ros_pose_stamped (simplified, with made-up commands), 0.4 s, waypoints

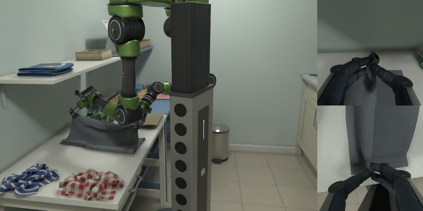R 204 36 921, 30 26 -92, 21 -96 -20, 0, tips 0 -5 142, 12 8 144, -12 9 144. L 621 105 964, 77 17 -62, 22 -98 1, 0, tips 0 7 142, 12 -7 145, -12 -9 145. Base. Camera -682 1171 1451, 52 -81 -28, -84 -54 -3
right_pose: {position: {x: 0.2045, y: 0.0362, z: 0.9209}, orientation: {x: -0.975, y: -0.088, z: -0.163, w: 0.120}}
right_gripper: {position: 0.0000}
right_thumb: {thumb_x: 0.0000, thumb_y: -0.0050, thumb_z: 0.1416}
right_index: {index_x: 0.0115, index_y: 0.0075, index_z: 0.1444}
right_middle: {middle_x: -0.0115, middle_y: 0.0085, middle_z: 0.1438}
left_pose: {position: {x: 0.6210, y: 0.1051, z: 0.9636}, orientation: {x: -0.894, y: -0.101, z: -0.435, w: 0.044}}
left_gripper: {position: 0.0000}
left_thumb: {thumb_x: 0.0000, thumb_y: 0.0066, thumb_z: 0.1423}
left_index: {index_x: 0.0115, index_y: -0.0075, index_z: 0.1455}
left_middle: {middle_x: -0.0115, middle_y: -0.0091, middle_z: 0.1446}
base: {forward: 0.0000, left: 0.0000, turn_left: 0.000}

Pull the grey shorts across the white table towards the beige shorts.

right_pose: {position: {x: 0.2095, y: 0.0127, z: 0.9013}, orientation: {x: -0.970, y: -0.097, z: -0.111, w: 0.195}}
right_thumb: {thumb_x: 0.0000, thumb_y: 0.0116, thumb_z: 0.1323}
right_index: {index_x: 0.0115, index_y: -0.0071, index_z: 0.1373}
right_middle: {middle_x: -0.0115, middle_y: -0.0039, middle_z: 0.1384}
left_pose: {position: {x: 0.6348, y: 0.0546, z: 0.9343}, orientation: {x: -0.929, y: -0.103, z: -0.330, w: 0.129}}
left_thumb: {thumb_x: 0.0000, thumb_y: 0.0001, thumb_z: 0.1397}
left_index: {index_x: 0.0115, index_y: 0.0005, index_z: 0.1425}
left_middle: {middle_x: -0.0115, middle_y: -0.0043, middle_z: 0.1429}
base: {forward: 0.0003, left: -0.0010, turn_left: 0.000}
